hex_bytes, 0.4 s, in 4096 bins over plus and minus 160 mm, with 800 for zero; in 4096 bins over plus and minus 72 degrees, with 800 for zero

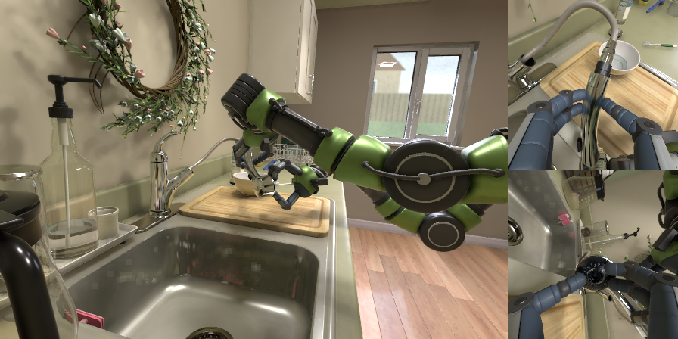R 48 168 657, -88 6 -47, -11 -99 9, 26, tips 0 -18 129, 12 22 131, -12 27 131. L -9 113 727, -24 71 67, 94 0 34, 20, tips 0 19 145, 12 -17 146, -12 -19 146. Camera 468, 1 18 98, 100 -4 0

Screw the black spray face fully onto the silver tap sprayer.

80C80D7FA7F67FDD37F09800800800800800800800800800800800800800800800F5080080080080080080080080A7EC
